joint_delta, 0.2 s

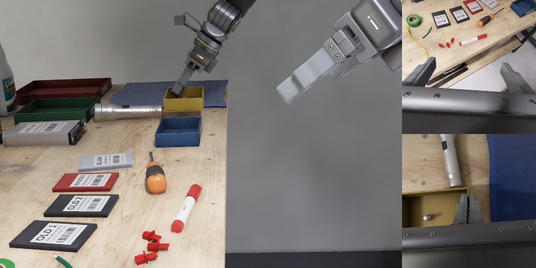R joints -40 71 99 -157 34 76, 282 -667 64, 43 -41 -81, -69 -73 0, 2. L joints 41 -1 81 49 -94 126, 616 -4 229, 14 -75 -65, -98 -18 0, 110. Torso joints 890. Camera 1096 345 356, -63 -72 -30, -74 67 -5

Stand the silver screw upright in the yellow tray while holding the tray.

R526454469498506462498
